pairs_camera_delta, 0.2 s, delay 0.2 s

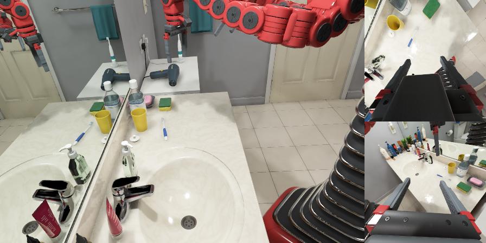R 194 -418 1181, -48 80 -35, -67 -8 74, 80. L -21 -277 1082, 6 81 58, 71 -44 55, 80. Camera 1543, -8 -83 -56

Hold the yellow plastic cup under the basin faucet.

R: position x=+0 y=+0 z=+0 rotation rx=+0.0 ry=+0.0 rz=+0.1 | L: position x=-21 y=+8 z=+19 rotation rx=+7.1 ry=-7.2 rz=+2.9
